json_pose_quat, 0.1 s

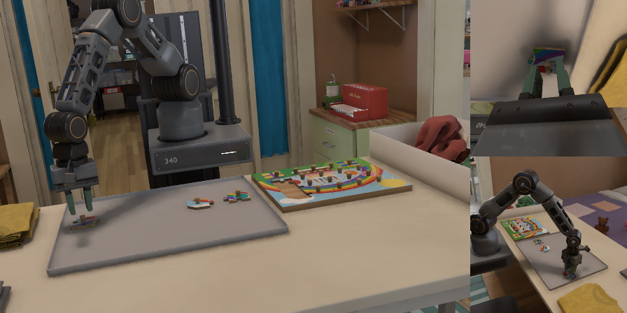R 445 -277 51, 0 0 -100, 25 -97 0, 27. Base. Camera 1554 -85 424, -95 16 -26, 19 98 -9
{"arm": {"position": [0.445, -0.277, 0.051], "rotation": [0.002, 0.992, 0.124, 0.000], "gripper": 0.027}, "base": [0.000, 0.000, 0.000]}

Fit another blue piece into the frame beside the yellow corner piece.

{"arm": {"position": [0.445, -0.276, 0.037]}}
